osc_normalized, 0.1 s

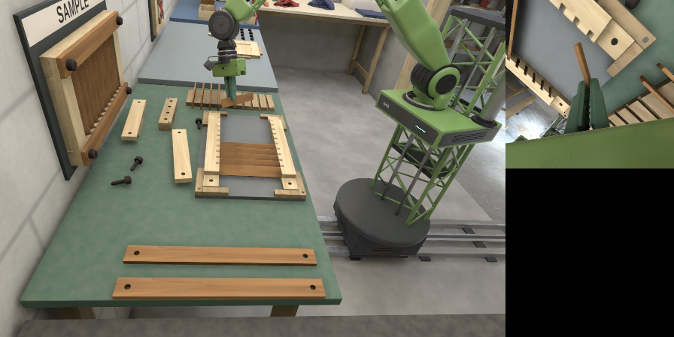R 876 -70 76, -7 35 -93, 59 -74 -32, 5. Base. Camera 1204 900 564, -33 -73 -60, -94 34 11

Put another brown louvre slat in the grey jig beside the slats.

[0.022, 0.111, 0.001, 0.077, 0.045, -0.154, 1.00, 0.000, 0.000, 0.000]
